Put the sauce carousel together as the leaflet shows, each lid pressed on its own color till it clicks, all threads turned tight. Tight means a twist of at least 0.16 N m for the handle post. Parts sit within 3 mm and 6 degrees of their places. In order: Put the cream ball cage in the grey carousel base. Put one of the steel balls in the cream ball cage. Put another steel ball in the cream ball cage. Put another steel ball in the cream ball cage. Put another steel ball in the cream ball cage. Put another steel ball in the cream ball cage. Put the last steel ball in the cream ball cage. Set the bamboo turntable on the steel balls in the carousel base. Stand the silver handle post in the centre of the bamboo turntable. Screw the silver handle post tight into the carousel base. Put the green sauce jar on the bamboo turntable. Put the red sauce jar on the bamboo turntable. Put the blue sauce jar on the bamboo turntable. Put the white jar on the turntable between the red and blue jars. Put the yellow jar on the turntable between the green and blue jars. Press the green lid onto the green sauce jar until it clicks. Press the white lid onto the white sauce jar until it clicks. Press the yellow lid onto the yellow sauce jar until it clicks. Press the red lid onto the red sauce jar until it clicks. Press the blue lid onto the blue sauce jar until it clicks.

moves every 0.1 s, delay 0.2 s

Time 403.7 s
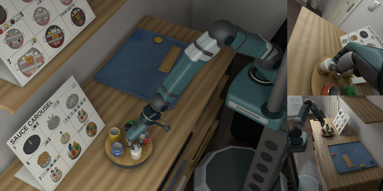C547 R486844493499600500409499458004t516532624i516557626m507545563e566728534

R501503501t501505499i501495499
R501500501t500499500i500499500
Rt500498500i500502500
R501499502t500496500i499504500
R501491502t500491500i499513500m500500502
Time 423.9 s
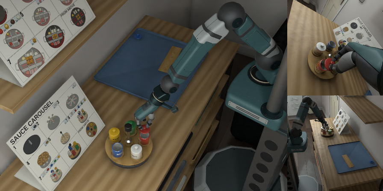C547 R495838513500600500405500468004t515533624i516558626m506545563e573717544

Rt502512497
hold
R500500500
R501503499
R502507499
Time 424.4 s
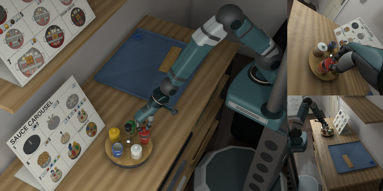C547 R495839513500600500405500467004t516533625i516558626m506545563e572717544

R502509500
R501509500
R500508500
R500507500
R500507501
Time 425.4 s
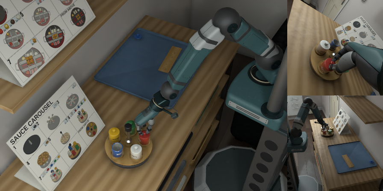C547 R495844512499600499405499467004t515533625i516558626m506545563e569720542

hold
R501503502t501509498i501492498
R501501502t500503499i500497499
R500500501t500499500i500501500
R501500502t500497500i500503500
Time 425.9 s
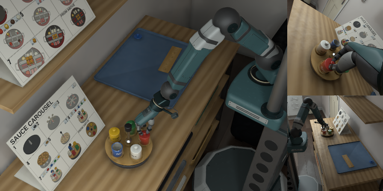C547 R495844512500600500405500467004t515533625i516558626m506545563e570720543

R501495505501500500500t500495500i499505500
R501490511t500487499i499516499m500499505
R501489526502501501500t500490499m500499504
R501492540504502502500t500494500i500509500m500499508
R500496549505503501500i500502500m500500506
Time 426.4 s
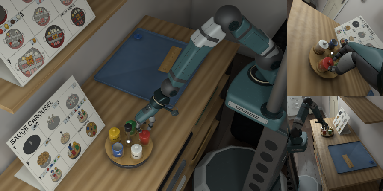C547 R496841518499600502405500468021t515522624i515572625m506544566e572717545

R499498553505504501500i500499500m500500506
R498498555505504502500
R499499556506504502500
R498501556506504501500
R498501556506504501500
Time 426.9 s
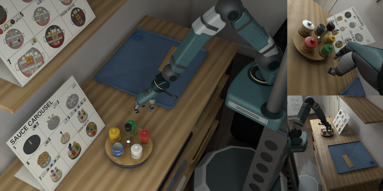C547 R495839545496599511403499474023t515520625i515574625m506543574e573714556

R498501556506504501500
R498501556506504501500
R497502557506504501500
R497503557506505501500
R498503556506505501500
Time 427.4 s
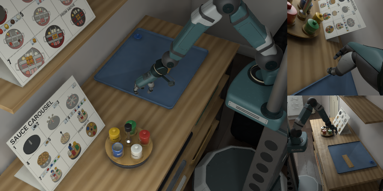C547 R494840574496598521402500482023t515520625i515574625m506543574e572715568

R498502556506504501500
R498502556506504501500
R498503556506504501500
R498503556506504501500
R498504556506504500500
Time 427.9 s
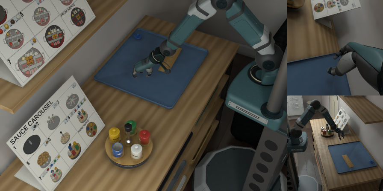C547 R492841603497595531401500490023t515520625i515574625m506543574e571718579

R498504555506504500500
R498504555506504501500
R498504555506504501500
R498504555506503500500
R498504555506503500500
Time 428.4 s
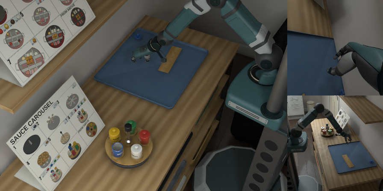C547 R491843633498591541400500497023t515520625i515574625m506543574e569725591

R498505555506503500500
R498505555506503500500
R498505554506503500500
R498505554506502500500
R498506554506502500500
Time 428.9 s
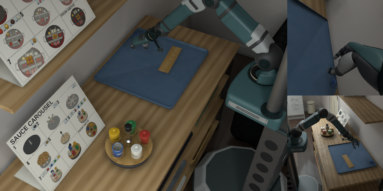C547 R489846662501587550400500502023t515520625i515574625m506543574e567735604

R498507554506502501500
R498507553506502501500
R497508553506502500500
R497509552506502500500
R497510548506501500500
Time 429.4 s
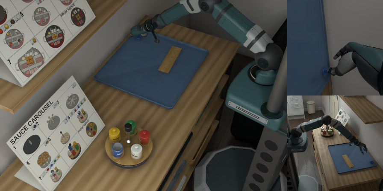C547 R488849691504581559400500506023t515520625i515574625m506543574e567750615

R498511542505501500500
R498513528503501500500
R499514514
R499509504
R499503501501500501500
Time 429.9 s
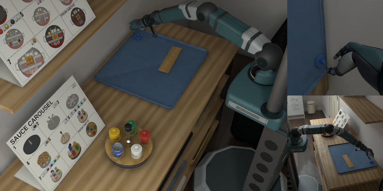C547 R487856709506577563400501508023t515520625i515574625m506543574e567769622

hold
hold
R500507499t500506500i500496500
R500515498
R500518498t500506500i500496500
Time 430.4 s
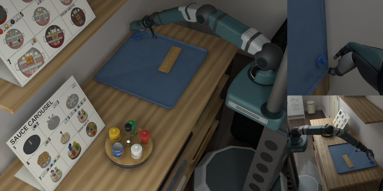C547 R487858710505577564400500509022t515521625i515573625m506543574e567771623

R500516499t500505500i500496500
R500511500t500505500i500496500
R500508500t500505500i500496500
Rt500505500i500495500
R500501500t500505500
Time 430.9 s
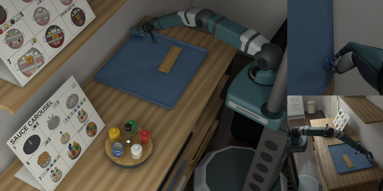C547 R487865709505577564400500508010t515530625i515567625m506543574e566777623

Rt500505500i500495500
Rt500506499i500495500
Rt501506499i501495500
Rt501503499i501497499
Rt501507498i501494498m500500499
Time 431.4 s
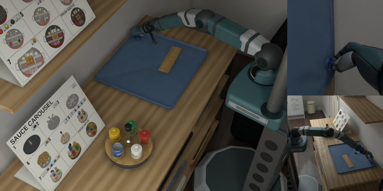C547 R487865709505577564400500508003t515535625i516561626m506544574e566777623

Rt501511496i501490496m500500497
hold
Rt501509497i501492497m500500497
Rt501505499i501495499m500500497
Rt501504499i501496499m500500497
R500499499m500500497
R500493496500499500500
R499485491
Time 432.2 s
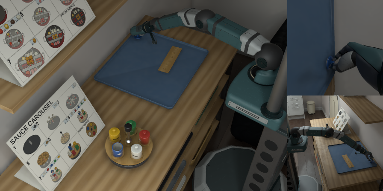C547 R487865709505577564400500508002t515535624i516561625m507544568e566777623

R498479478500497500500
R497476465500496500500
R497475456500495500500t500506499i500495499
R496476451500494500500t500507498i500494498m500500499
R496477450499494499500t501508498i501493498m500501498
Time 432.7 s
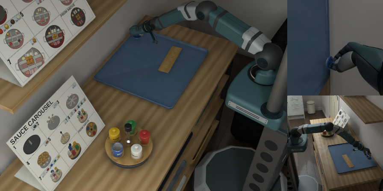C547 R485855695501576565400499503002t515535625i516561625m507544567e565758617

R496478450499494499500t501508497i501492497m500501498
R496478449500493500500t501509497i501491497m500501497
R496479448500493500500t501510497i501490497
R496479448499493500500
R495480449499493499500
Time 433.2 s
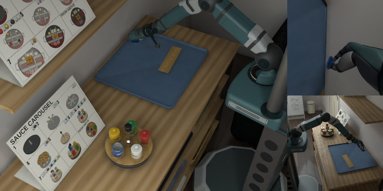C547 R483843668493576565400500490002t515536624i515561625m507545564e566738605

R495481448500492499500
R495481447500492500500
R495482447499492500500
R495482447499492500500
R496483447500491500500
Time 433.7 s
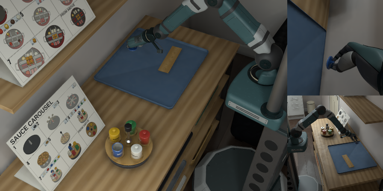C547 R481833641484576563403500476002t515536624i515561625m507545563e569724591

R496483447500491500500
R495483447500491500500
R495484446499491499500
R495485446499490499500
R495486446500490500500
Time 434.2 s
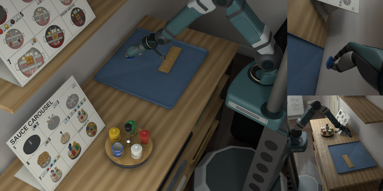C547 R478824613474576559408500460002t515536624i515561625m507545563e573715579

R496487446500490500500
R496487446500490500500
R495487445499490500500
R495488445499490500500
R496489444500490500500t501509497i501491497m500500499
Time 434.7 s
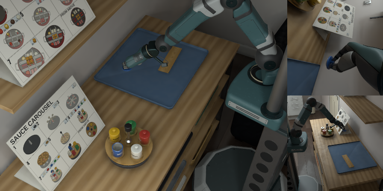C547 R476816584464576553417500444002t515536624i515561625m507545563e578710568

R496490444500489500500t501510497i502490497
R496492444500490500500t501509497i501492497
R495493444499490500500t501510497i501491497
R495494444499490500500t501509498i501492498
R496496444500490500500t501510497i502491497
